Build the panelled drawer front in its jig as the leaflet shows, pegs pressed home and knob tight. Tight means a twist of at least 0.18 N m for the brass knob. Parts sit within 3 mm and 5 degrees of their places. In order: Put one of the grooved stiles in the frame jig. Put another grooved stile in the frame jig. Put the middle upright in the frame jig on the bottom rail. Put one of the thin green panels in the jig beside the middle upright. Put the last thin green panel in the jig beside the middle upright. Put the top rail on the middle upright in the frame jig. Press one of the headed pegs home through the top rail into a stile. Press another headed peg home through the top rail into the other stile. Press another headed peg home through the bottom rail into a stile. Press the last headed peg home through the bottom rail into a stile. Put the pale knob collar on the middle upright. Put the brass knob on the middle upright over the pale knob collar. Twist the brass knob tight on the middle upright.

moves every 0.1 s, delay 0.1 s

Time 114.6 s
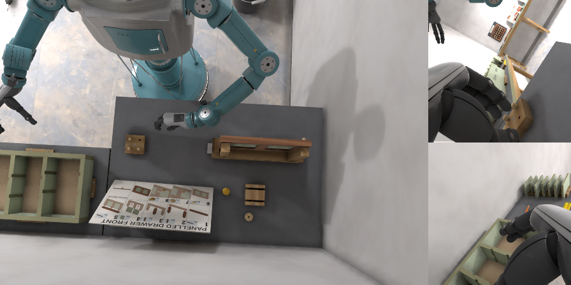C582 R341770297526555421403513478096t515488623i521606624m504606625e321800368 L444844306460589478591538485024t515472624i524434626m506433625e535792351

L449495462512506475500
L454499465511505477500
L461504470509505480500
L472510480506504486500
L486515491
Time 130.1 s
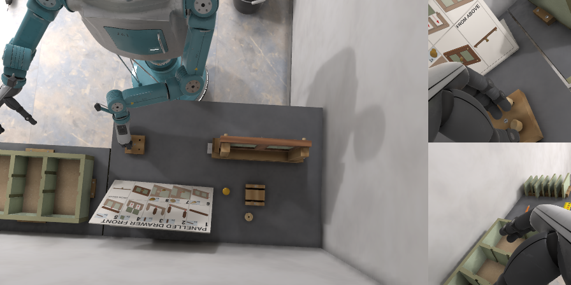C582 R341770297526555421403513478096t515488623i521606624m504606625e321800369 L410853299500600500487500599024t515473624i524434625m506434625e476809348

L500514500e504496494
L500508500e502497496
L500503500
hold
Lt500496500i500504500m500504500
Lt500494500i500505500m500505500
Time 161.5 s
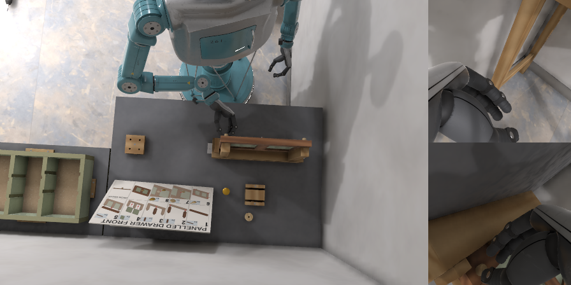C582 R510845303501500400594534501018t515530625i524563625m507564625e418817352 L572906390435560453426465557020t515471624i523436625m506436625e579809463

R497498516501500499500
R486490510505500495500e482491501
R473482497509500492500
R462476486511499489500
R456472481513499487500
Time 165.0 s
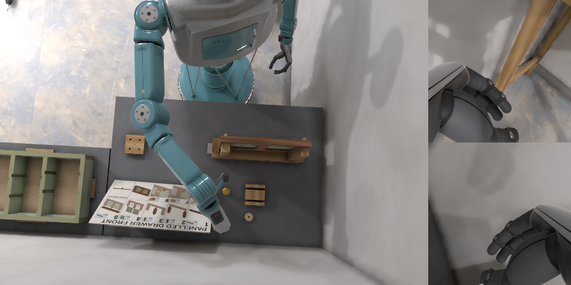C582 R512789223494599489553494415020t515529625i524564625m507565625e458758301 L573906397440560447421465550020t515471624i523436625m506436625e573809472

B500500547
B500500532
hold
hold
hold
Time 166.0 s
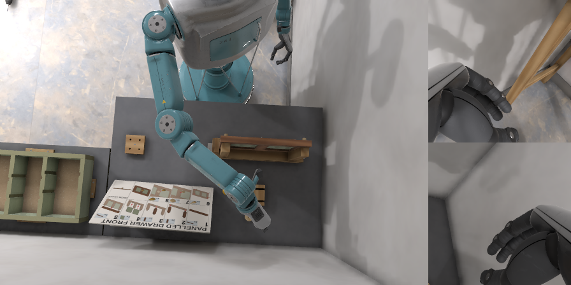C582 R535790226496599488562493422020t515529625i524564625m507565625e469759297 L575907406447560440415465540020t515471624i523436625m506436625e567809478

R501523499e503533497 L500519501e508516498
R501527499e502536496 L500525500e508521495
R500528500e501536496 L500527500e507523493
R499522500e501531496 L500522500e505519496
R500519500500500500500e501527496 L500519500501500500500e504517498
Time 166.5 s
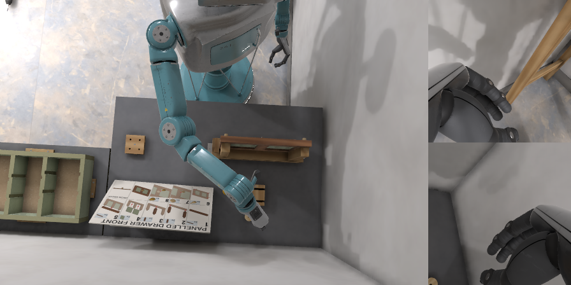C582 R535804225496599489562494422020t515529625i524564625m507565625e469777295 L575920406447560440415465540020t515471624i523436625m506436625e570819476

R500519500e501527495 L500519500e504517498
R500520500e501528495 L500520500e504518497
R500519500e501528495 L500520500e504518497
R500519500e502529495 L500520500e504518496
R500518500e502529495 L500519500e505518497
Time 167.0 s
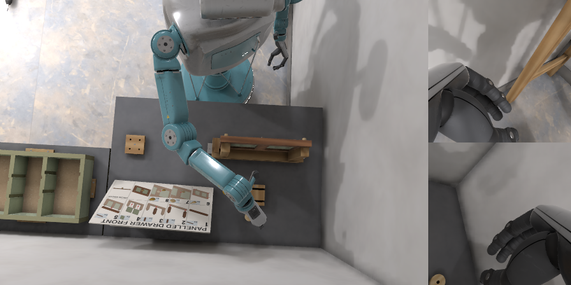C582 R535813225496599489562494422020t515529625i524564625m507565625e470792293 L575929406447560440415465540020t515471624i523436625m506436625e573829474

R500515501e503528495 L501516499499500500500e506516499
Re504523496 L501510499e506511500
Le504504501
R500498501
hold
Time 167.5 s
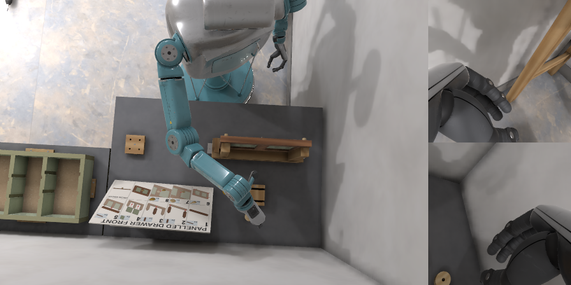C582 R535817226496599489562494422020t515529625i524564625m507565625e471801291 L575933406447560440415465540020t515471624i523436625m506436625e575833474

hold
R500502499
Rt500499500i500502500m500499500
Rt500491501i499511502m499494496 L500500500
Rt499477502i496525502m498482478
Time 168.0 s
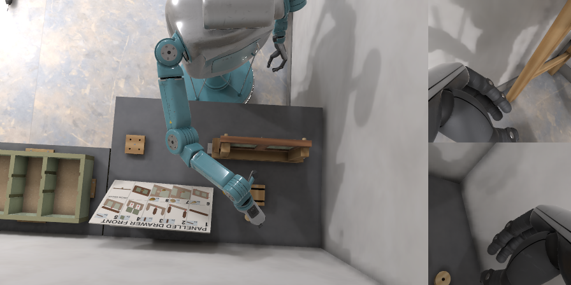C582 R535817226496599489563494422023t515527625i524568626m506563624e471801291 L575934406447560440415465540020t515471624i523436625m506436625e575833474

Rt500467500i493533499m499482463
Rt500468497i494528497m499489462
Ri496518496m500496476
Ri497507498m501500487
Rm501500493
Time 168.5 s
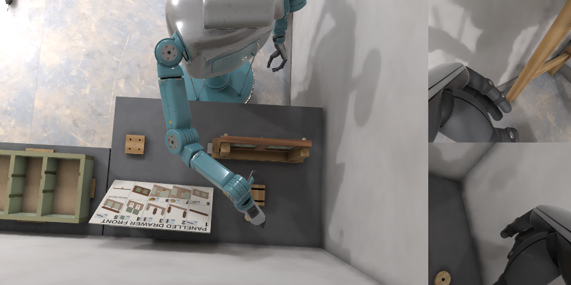C582 R535817226496599489563494422070t515489623i517605624m505544578e471801291 L575934406447560440415465540020t515471624i523436625m506436625e575833474

Rm501500496
R500502500498501499500t500508501i499496501
R499507498494502497500t500514501i499490501
R499514497490503495500t501514499i500489501
R499521495485505492500t500511494i500487496
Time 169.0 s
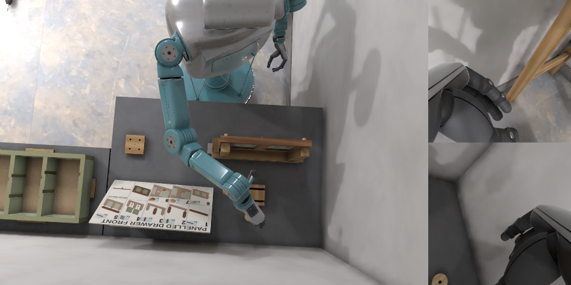C582 R535821224500598478559482421051t515503624i515594625m506544574e467806292 L575934406447560440415465540020t515471624i523436625m506436625e575833474

R499529494487502491500t500511488i500487489
R498539492495494491500t501511485i501487483
R497542489505487494500t500505491i501491487
R497539489514483499500t500505493i500497493
R500533491517488502500t500502499i500500501
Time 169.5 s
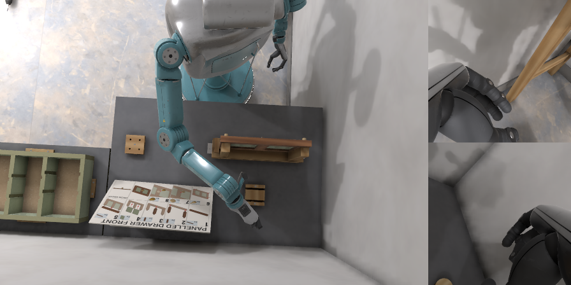C582 R534839220513597481567477429030t516515609i516577608m506544574e462815295 L575934406447560440415465540020t515471624i523436625m506436625e575833474

R506531493517500506500t501508497i501495499m500500498
R509533495513510509500t500499500i500501500m500499500
R508533497507515509500t500504499i500496498m500500499
R505531498503513506500t500498500i500501500m500500501
R503525499500507503500t500499499
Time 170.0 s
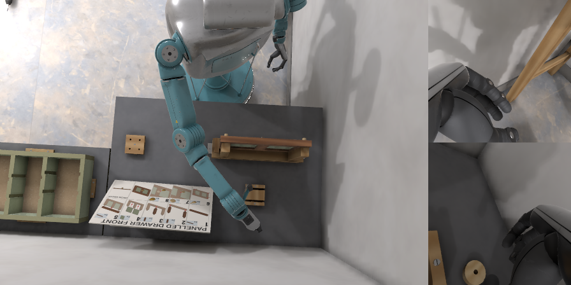C582 R537857218501600500558500418025t516519607i516575607m506543574e478808295 L575934406447560440415465540020t515471624i523436625m506436625e575833474

R501518500
hold
R499502499500500500500
hold
hold
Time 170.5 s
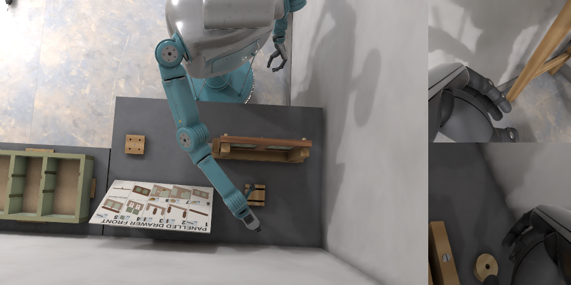C582 R537860218500600500557500418027t516518606i516576608m506543574e480809296 L575934406447560440415465540020t515471624i523436625m506436625e575833474

hold
R500507500
R500515500
R501518501
R501515501
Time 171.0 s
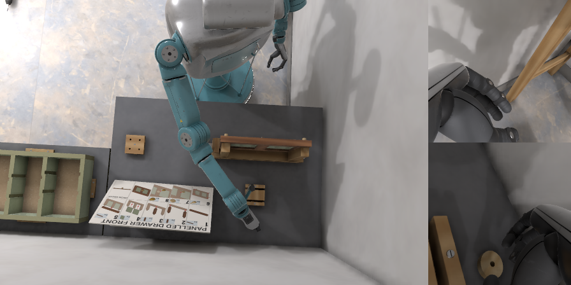C582 R537866218500600500557500418027t516518606i516576608m506543574e482809297 L575934406447560440415465540020t515471624i523436625m506436625e575833474

R500508500
hold
R500500500
Rt500503500i500497500
Rt500505500i500495500
Rt501504500
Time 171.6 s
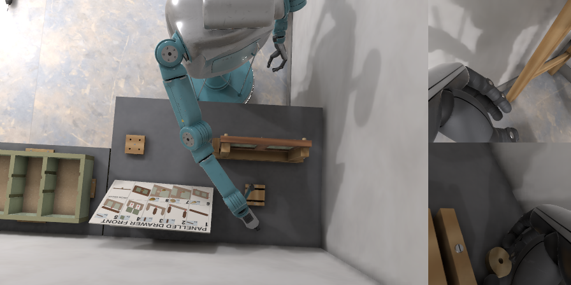C582 R537867218500600500557500418023t516520606i516573608m506543574e483809297 L575934406447560440415465540020t515471624i523436625m506436625e575833474

Rt501503500i501495500
Ri501495500
Ri500495500
Rt500503500i500495500
Rt500500499i500499500
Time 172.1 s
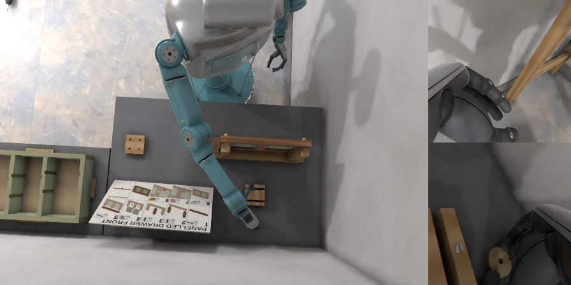C582 R537867218500600500557500418017t517523607i517567608m506543574e483809297 L575934406447560440415465540020t515471624i523436625m506436625e575833474

Rt500502499i501498498m500500498
Rt500503499m500500497
Rt500504500i500496499m500500497
Ri500496499m500500497
Rt500502499m500500497
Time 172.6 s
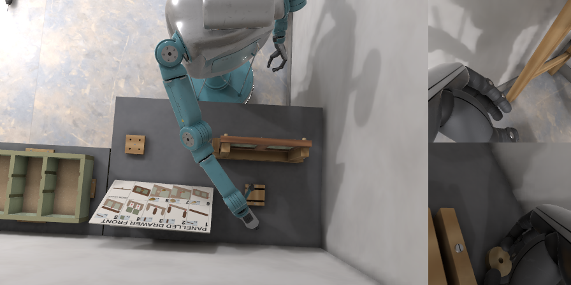C582 R537867218500600500557500418016t517525607i517567608m506544570e483809297 L575934406447560440415465540020t515471624i523436625m506436625e575833474

Rm500500497
Rm500500497
R500499500
R500490500m500500497
R500479501
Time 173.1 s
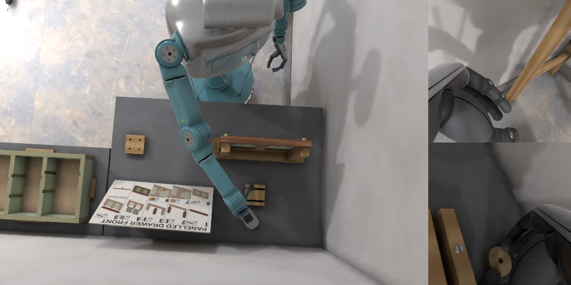C582 R537864218500600500557500418015t517525606i517567608m506544566e482809297 L575934406447560440415465540020t515471624i523436625m506436625e575833474

R498467507499497503500
R495459515499493507500
R492454523498489511500
R490452528498487513500e477491492
R489452532498485514500
